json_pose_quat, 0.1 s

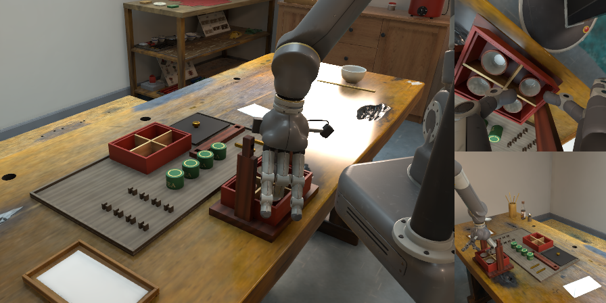R 291 227 85, -1 8 -100, -96 28 3, 45, tips 0 -35 158, 30 119 162, 0 33 161, -30 123 159. Base. Camera -400 562 567, 84 -27 -47, -29 -96 4
{"arm": {"position": [0.291, 0.227, 0.085], "rotation": [0.021, -0.599, 0.800, 0.036], "gripper": 0.045, "thumb": [0.000, -0.035, 0.158], "index": [0.030, 0.119, 0.162], "middle": [0.000, 0.033, 0.161], "ring": [-0.030, 0.123, 0.159]}, "base": [0.000, 0.000, 0.000]}

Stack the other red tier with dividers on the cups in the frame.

{"arm": {"rotation": [0.020, -0.599, 0.800, 0.037], "index": [0.030, 0.124, 0.158], "ring": [-0.030, 0.125, 0.156]}}
